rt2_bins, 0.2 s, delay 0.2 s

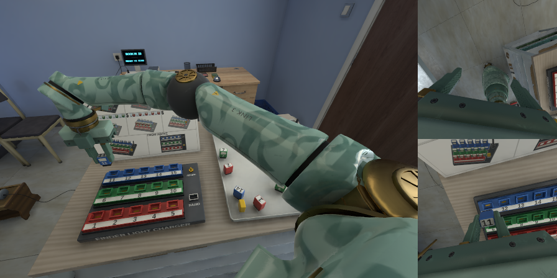R 623 -66 121, 0 1 -100, -56 -83 -1, 29. L 380 378 231, 0 0 -100, 34 -94 0, 110. Base. Head -44 39. Camera 149 -59 473, 56 -54 -62, -69 -72 0

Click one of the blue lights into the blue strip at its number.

0 128 127 120 128 128 126 210 128 128 128 128 128 128 0 128 128 128 128 128
